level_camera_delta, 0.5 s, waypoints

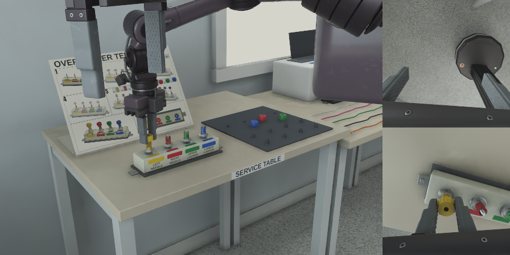R -125 367 941, 0 100 0, 57 0 82, 25. L -72 87 421, 0 100 0, 44 0 90, 110. Base. Camera 1308, -1 34 94, 100 3 0

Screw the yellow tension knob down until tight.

R500499500500500500511 L500500500500500500500 B500500500
